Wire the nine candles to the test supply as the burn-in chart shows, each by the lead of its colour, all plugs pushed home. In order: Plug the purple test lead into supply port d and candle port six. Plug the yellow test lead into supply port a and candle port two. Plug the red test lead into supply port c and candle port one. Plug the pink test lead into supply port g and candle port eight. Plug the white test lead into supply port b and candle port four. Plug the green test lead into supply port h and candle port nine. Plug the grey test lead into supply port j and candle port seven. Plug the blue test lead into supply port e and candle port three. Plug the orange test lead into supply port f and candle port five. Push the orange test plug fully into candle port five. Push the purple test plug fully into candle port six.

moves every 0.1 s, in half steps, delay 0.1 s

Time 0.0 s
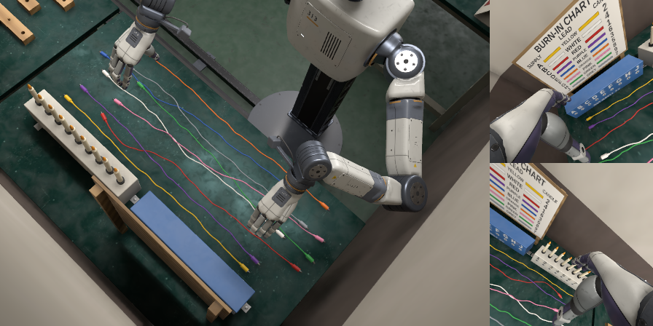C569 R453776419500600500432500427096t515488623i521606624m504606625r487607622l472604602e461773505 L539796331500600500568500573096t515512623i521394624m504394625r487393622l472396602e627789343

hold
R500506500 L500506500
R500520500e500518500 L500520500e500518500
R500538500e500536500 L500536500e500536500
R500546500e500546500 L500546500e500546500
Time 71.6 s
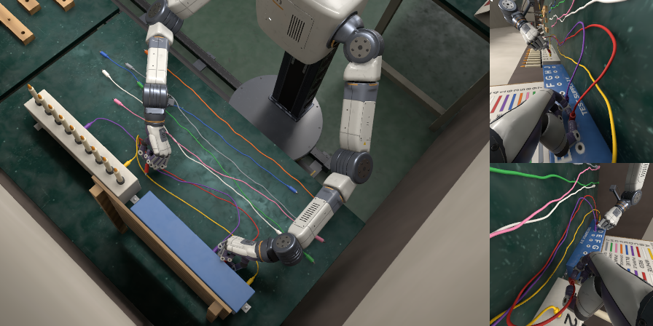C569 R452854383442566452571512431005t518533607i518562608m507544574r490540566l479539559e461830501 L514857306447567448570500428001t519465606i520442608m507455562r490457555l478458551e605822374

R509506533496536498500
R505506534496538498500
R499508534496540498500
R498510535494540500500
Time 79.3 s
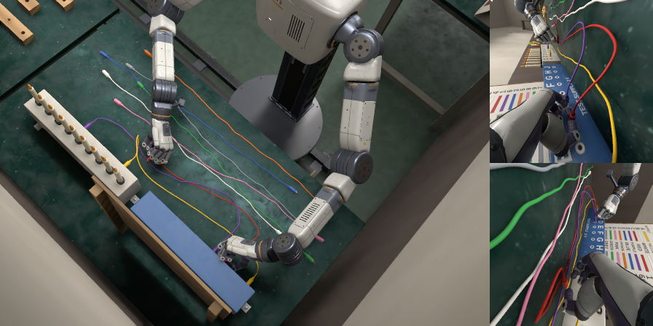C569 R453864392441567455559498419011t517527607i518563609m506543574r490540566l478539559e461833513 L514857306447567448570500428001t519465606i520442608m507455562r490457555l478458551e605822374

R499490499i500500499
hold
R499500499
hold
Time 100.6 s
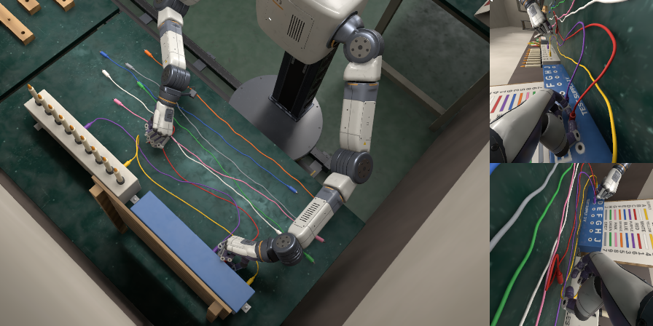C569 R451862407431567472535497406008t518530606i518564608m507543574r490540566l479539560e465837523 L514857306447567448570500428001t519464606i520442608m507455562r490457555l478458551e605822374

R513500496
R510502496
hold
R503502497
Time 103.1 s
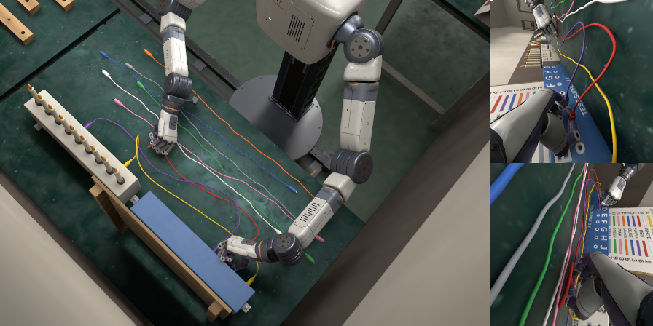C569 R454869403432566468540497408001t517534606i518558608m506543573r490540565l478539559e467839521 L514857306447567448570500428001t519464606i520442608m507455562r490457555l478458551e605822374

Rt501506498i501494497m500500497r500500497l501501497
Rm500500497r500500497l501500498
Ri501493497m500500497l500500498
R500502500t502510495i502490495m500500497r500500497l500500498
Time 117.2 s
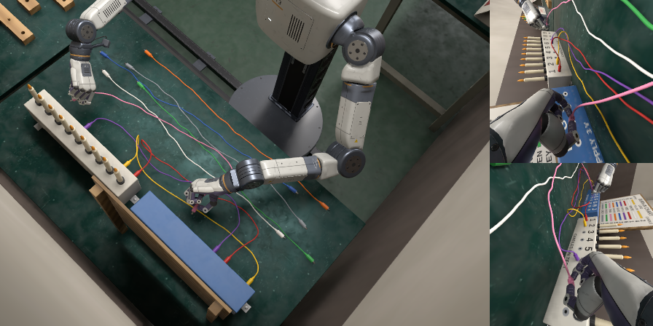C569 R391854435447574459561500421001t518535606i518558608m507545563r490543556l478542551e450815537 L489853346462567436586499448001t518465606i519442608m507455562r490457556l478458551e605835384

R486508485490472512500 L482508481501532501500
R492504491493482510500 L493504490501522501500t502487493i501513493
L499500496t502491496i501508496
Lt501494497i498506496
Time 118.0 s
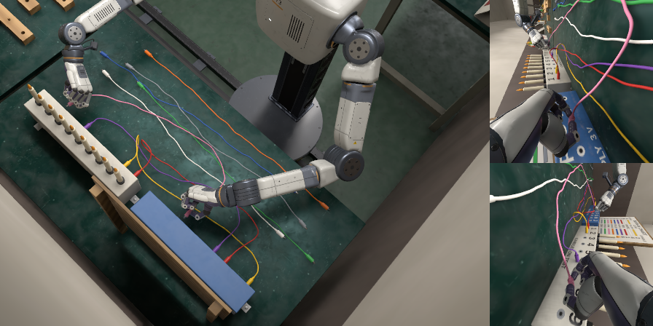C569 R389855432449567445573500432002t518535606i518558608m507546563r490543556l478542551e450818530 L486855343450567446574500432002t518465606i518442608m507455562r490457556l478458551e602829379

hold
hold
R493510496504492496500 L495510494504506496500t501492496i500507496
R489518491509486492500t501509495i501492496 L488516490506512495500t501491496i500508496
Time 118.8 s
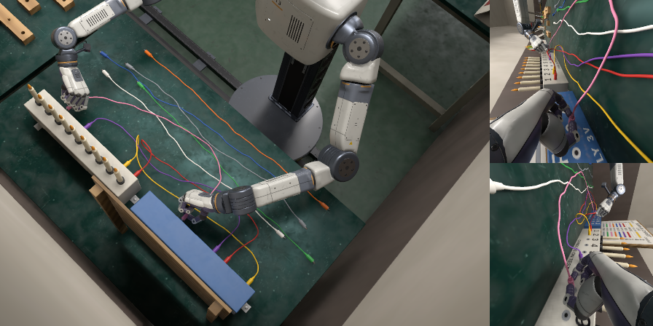C569 R387858430456571445578500437002t518535606i518558608m507546563r490543556l478542551e449816522 L483858341449570450570500428001t518465606i518442608m507455562r490457556l478458551e597828378

R497500497 L497500497
R496500496 L496502496
R495500494 L495500494
R495500494 L495500494
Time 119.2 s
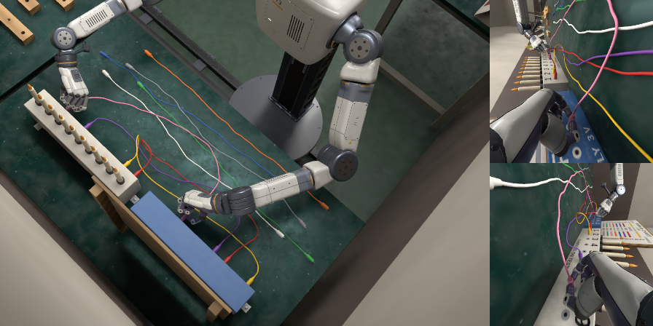C569 R386858429456571445578500437002t518535606i518558608m507546563r490543556l478542551e449816520 L483858341449570450570500428001t518465606i518442608m507455562r490457556l478458551e596827378

L495500494t501490495
Rt501511495i502491495 Lt501488494i502510495
Rt500513494i502489494 Lt501487492i503512493
Rt501514493i503487493 Lt501485491i503513492
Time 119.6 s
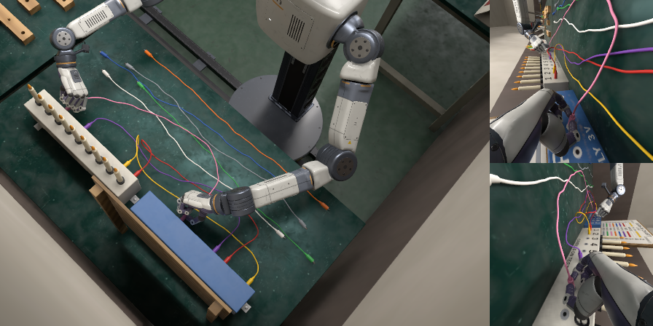C569 R386858429456571445578500437002t518535606i518558608m507546563r490543556l478542551e449816519 L482858340449570450570500428001t519465606i519442608m507455562r490457556l478458551e596827378

Rt501516491i503486491 Lt501484490i501515490
Rt501517490i503484490 Lt501482490i498516489
R497502497t501518489 L497500497
Ri503483489
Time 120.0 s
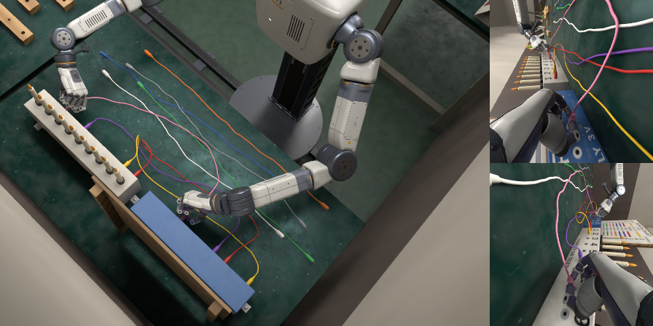C569 R386858429456571445578500437001t519535606i519558608m507546563r490543556l478542551e448816519 L482858340449570450570500428001t519465606i519442608m507455562r490457556l478458551e596827378

Lt501482489
hold
hold
hold
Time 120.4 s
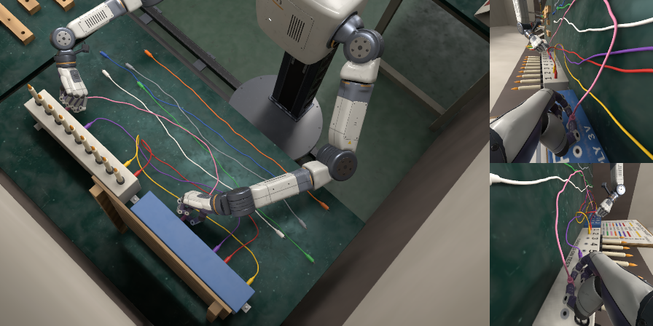C569 R386858429456571445578500437001t518535606i519558608m507546563r490543556l478542551e448816519 L482858340449570450570500428001t519464606i520442608m507455562r490457556l478458551e596827378

R497502497
R495502494500498500500 L496500496500504500500
R492502491500494500500 L493500493500506500500
R489502488500492500500 L489500488500508500500
R488502484500492500500 L486502485499508501500
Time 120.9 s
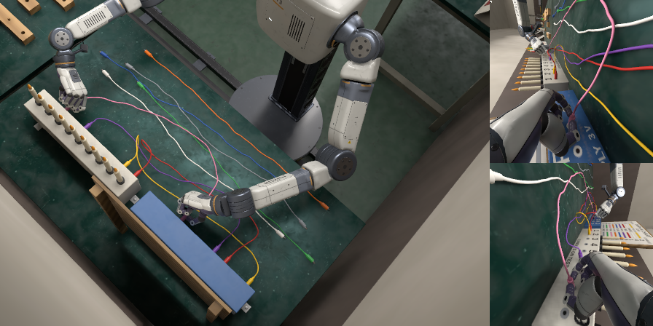C569 R385858429458571443580500440001t518535606i519558608m507546563r490543556l478542551e448815516 L482858340447570452567500426001t519465606i520442608m507455562r490457556l478458551e594827378

R486502483499494501500 L485502484
R485502481 L484502483
R482504478 L479502481500502500500
R481504477 L478502480
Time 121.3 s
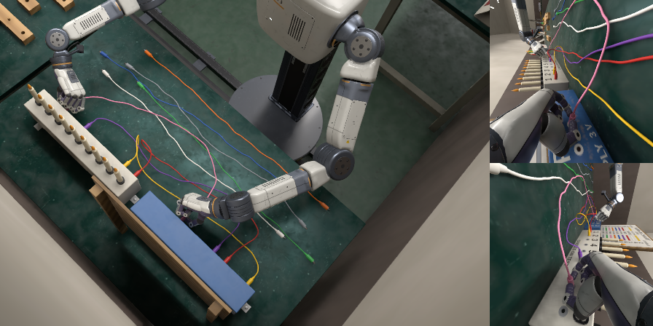C569 R384857427459570442582500442001t519535606i519558608m507546563r490543556l478542551e448813512 L481858339446570453565500424001t520465606i520442608m507455562r490457556l478458551e593826378

L482502481
hold
hold
R495502494t500513494i502487493 L495502494t499487493i501512493
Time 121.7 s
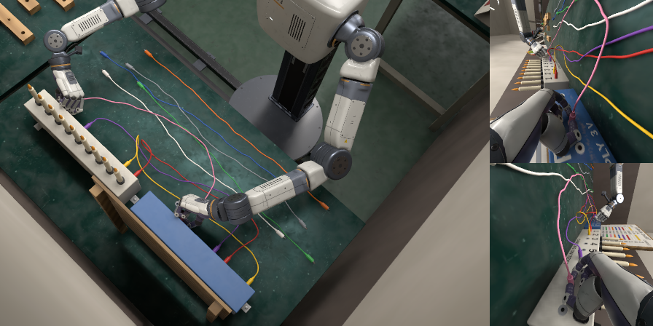C569 R384858426459570442582500443001t520535606i519558608m507546563r490543556l478542551e447812509 L480857338445570454565500424001t521465606i520442608m507455562r490457556l478458551e590825378

R500500500t500504498i500496498 L500500500t499496498i500504498
R501496501t500499500i500501500 L501496501t500501500i500499500
R503490503t500498500i500502500 L501490501t501502500i501498500
R507476507 L508476506
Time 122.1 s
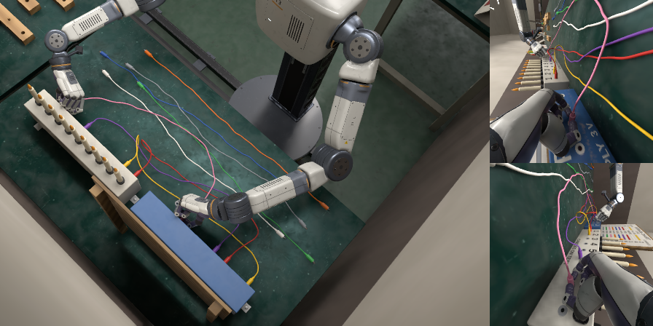C569 R384857427459570442582500442003t520535606i518559608m507546563r490543556l478542551e448813512 L480857338445570453565500424003t520466606i519441608m507455562r490457556l478458551e592826378

R511468514 L517466515500498500500
R518470522500510500500t499497500i500505500m500499505r500500503l500499501e500504564 L530468529500490500500t499503500i500496500m500501504r500501502l500501501
R523480528500520500500m500499506r500499504l501498505 L544478538500482500500t498503500i499496500m500501506r500502506l500501503
R530488532500530500500t499497501m500500506r500498507l500498504 L558488533500472500500t497503500m500500506r500501505l501503504
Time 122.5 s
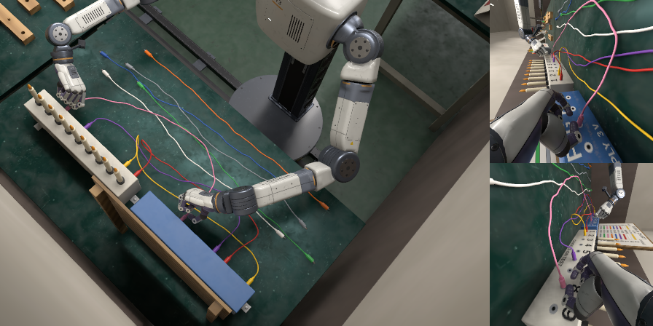C569 R386852430456570444579501439006t519532606i518562608m507545565r490543557l478541551e447813520 L484851342448570451568500427006t521468606i519438608m507455565r490458557l478459552e597825377

R530492532499536501500t499498501i499501500m500500506r500499504l501498506 L569494518500464500500i499498500m500500506r500501503l501501505
R529496533499540501500m500499505r500500503 L572498498499460501500i499499500m500501505r500500502
R527500535499542501500m500499504r500500502l501500504 L571502488499460501500m500501504r500500502l500500503
R526502536497542500500r500500502l500500502 L571504482499460501500r500500502l500501502
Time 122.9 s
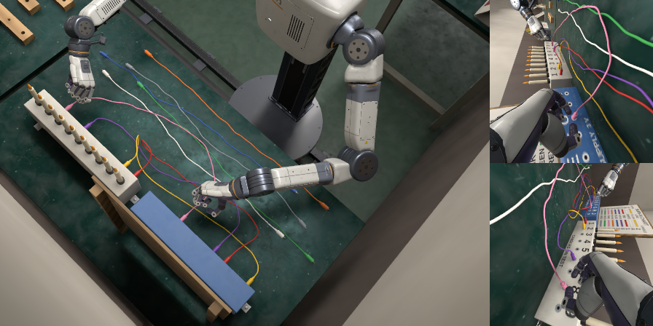C569 R391850437443570457561501421009t518530607i518564608m507544573r490542563l479539558e450815538 L498850344461569439584500446009t518470606i518436608m507456572r490459562l479460557e612828379

R524504535497540500500 L571506482500460500500m500500502r500500502l500500502
R524504535499540501500r500499501 L571506482500460500500r500500502
R524504535500540500500r500499501 L571506482500460500500
R524506535499542501500 L571504482499460501500r500501501
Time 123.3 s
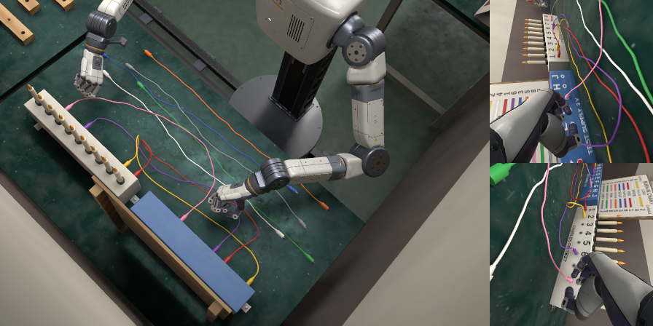C569 R396851445432568474536501407010t518530607i518564608m507544574r490541565l479539559e452811552 L513851340478569431596501470009t518470606i518436608m507457574r490459565l478461559e623832384

R522506537499542501500 L571504482497460500500r500501501
R522506537499542501500r500500501 L571504482499460499500
R519506537499542501500 L568506482499460499500
R520508536499544501500 L570506481500460500500
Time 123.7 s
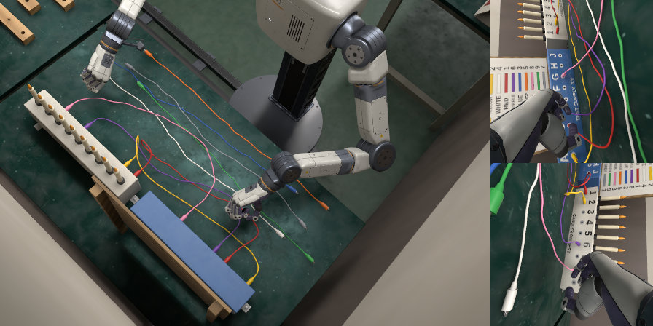C569 R400852453427568493509500400010t518530607i518564608m507544574r490540566l479539559e457815557 L529852337498568427600501498009t518470606i518436608m507457574r490460566l478461559e630836390

R520508536500544500500 L568506482500460500500
R519510534500544500500 L571506482499460499500
R519516534501542501500 L570510484499460499500
R517524533501542501500 L567522484499460499500
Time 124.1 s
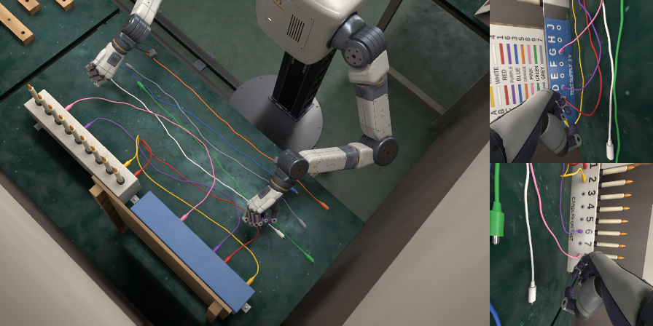C569 R404854461428568514480498402010t518530607i518564608m507544574r490540566l479539559e464825557 L544853333518568429597501525009t518470606i518436608m507457574r490460566l478461559e634839396

R516528529501542501500 L560532485499460499500
R515532524501542501500 L546538487499460499500
R514534520501542501500 L531536490497460500500
R510528513500536500500 L517526495497466500500
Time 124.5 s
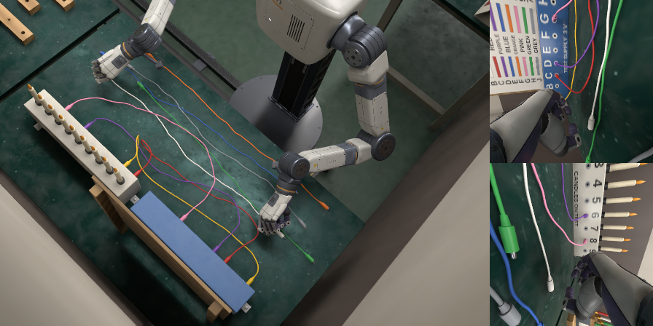C569 R408860468435567536450498414010t518530607i518564608m507544574r490540566l479539559e472837551 L557860330539567437584502554009t518470606i518436608m507457574r490460566l478461559e632845404

R504518507500528500500 L509516497500474500500
R501508501501516501500 L503506500500484500500
hold
R500500500
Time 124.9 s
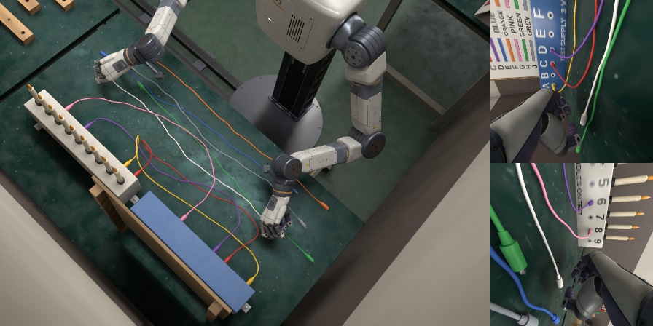C569 R409862469440567544439498421010t518530607i518564608m507544574r490540566l479539559e475840546 L558862330546567442577502564009t518470606i518436608m507457574r490460566l478461559e628848406

R500500500500500500500 L500500500
hold
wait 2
R503508500i500499500 L499510501
R506516500t500503499i501497499m500500499r500500499l500500499 L500520503t500498499i501503499m500500499r500500499
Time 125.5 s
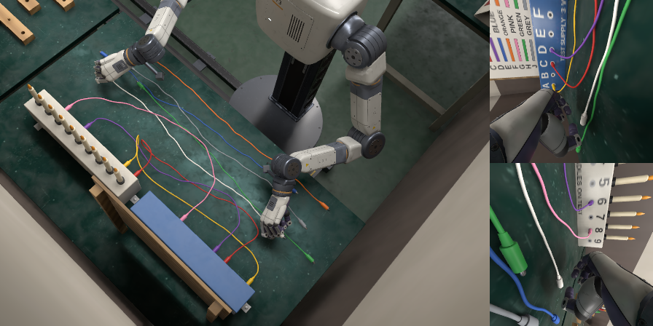C569 R409862469440567544439498421010t518530607i518564608m507544574r490540566l479539559e475841546 L558862330546567442577502564009t518470606i518436608m507457574r490460566l478461559e628848406

R506524500t500501500i500499500m500500501r500499500l501500500 L500524503t500499500i500501500m499500500r500500501
R501524499t500503499i500497499m499500500r500500499 L500520500500502500500t500498500i500502499m500500499r500500499l501500500
R500524500t499500500i499500500m500500501r500500501l500500501 L500516500t500500501i500499501m500500501r500500501
R499522501t500502499i501497499m500500499r500500499l500500499 L499514499t500498500i500502500m500500499r500500499
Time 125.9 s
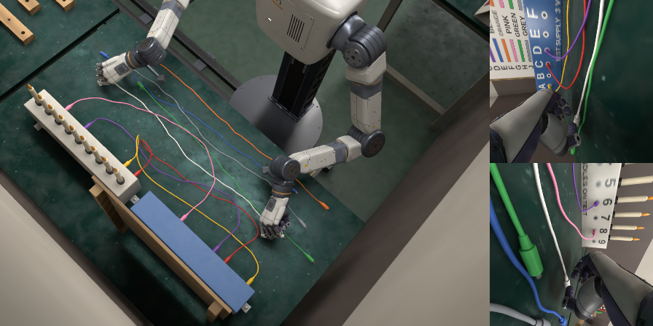C569 R409867469440567545439498421006t518532606i518562607m506543574r490540566l479539559e476842546 L558867331546567442577502563006t518468606i518437607m506457574r490460566l479461559e628848408

R500516500t500503500i501496500m500500501r500500501l500500501 L492508494500504500500t500496498i501505498m500500497r500500497l500500498
R501508499t500504500l500500501 L486504488500508500500t500501500i499500500m499500500r500500501l500501500
R501506499i500496501m500500501 L483502485500510500500t500501501i500499501m500500502r500500501l500500501
Rt500501500i500495500 L482502484500512500500m500500502
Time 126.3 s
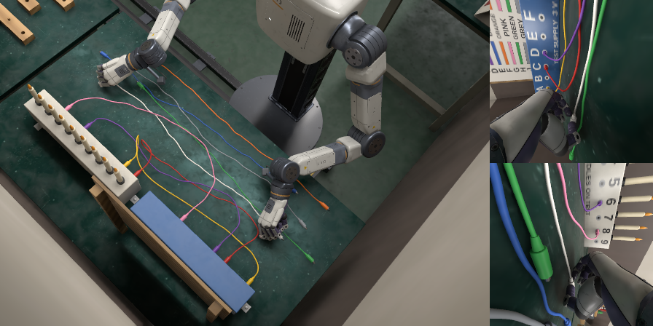C569 R409869469440566544439497421002t517534606i519560608m506543575r490540567l479539560e477842546 L556868329544567440579502561004t518467605i518439607m506457573r490460565l479461559e628848407

Rt501499499i500498499m500500499r500500499l500500499 L482502484500512500500
Rt501503498i501496497m500500497r500500497l500500498 L482504484500510500500
Rt501506497i501494496l501500497 L490506490500506500500
Ri501495497m500500497r500500497 L499508496i500505500
